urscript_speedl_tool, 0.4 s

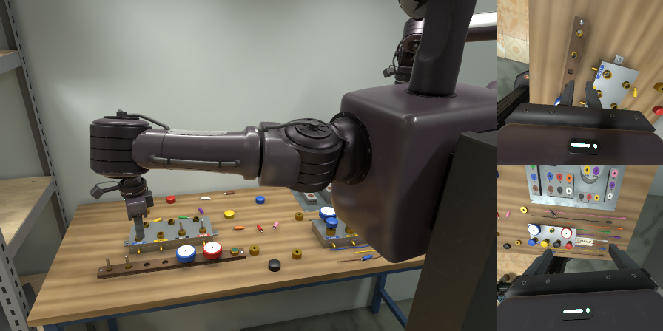R 473 329 1026, 0 100 0, 93 0 38, 110. L -295 561 772, 0 100 0, -37 0 93, 22. Base. Camera 673, 0 42 91, 100 -1 0

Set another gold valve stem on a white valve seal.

speedl(in_tool([0.000, 0.000, 0.000, 0.00, 0.00, 0.00]), a=5) # right
rq_move(0) # right
speedl(in_tool([0.100, -0.040, 0.068, 0.00, 0.00, 0.00]), a=5) # left
rq_move(205) # left
set_base([0.000, 0.000, 0.000])
